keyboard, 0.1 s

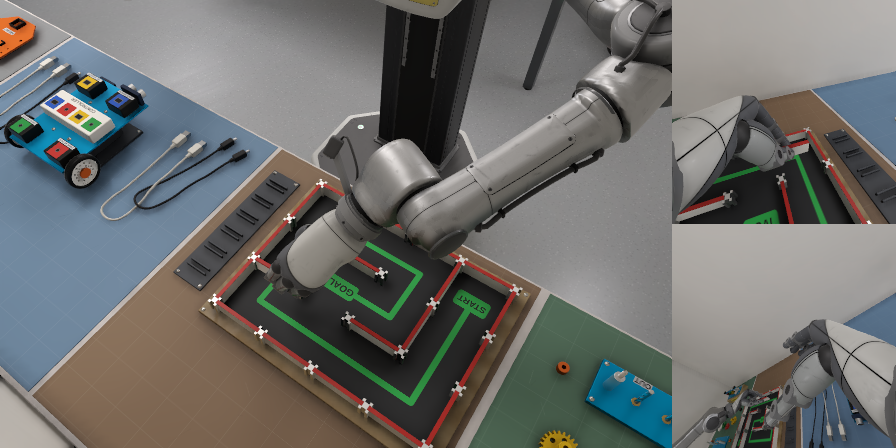R -375 396 753, 71 19 -68, -70 10 -71, 104, tips 9 -10 133, 25 112 135, 7 113 135, -11 113 131. L -95 651 365, -45 87 22, 56 8 82, 0, tips 17 -43 134, 18 -58 135, 7 -49 68, -11 -46 60. Base. Camera 739, -2 82 56, 100 2 0

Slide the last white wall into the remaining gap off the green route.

L> d15 f2 s6
